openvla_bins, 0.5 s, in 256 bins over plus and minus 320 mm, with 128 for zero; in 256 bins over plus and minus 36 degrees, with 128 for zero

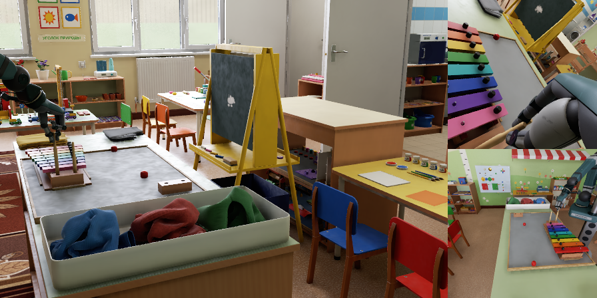R -543 -37 1579, 3 96 29, 57 -25 78, 0, tips 15 37 124, 16 56 126, 7 44 68. Base. Camera 534, 0 -97 -25

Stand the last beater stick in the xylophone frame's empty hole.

128 130 128 128 128 128 0 128 128 128 128 128 128 128 128 128 128 128 128
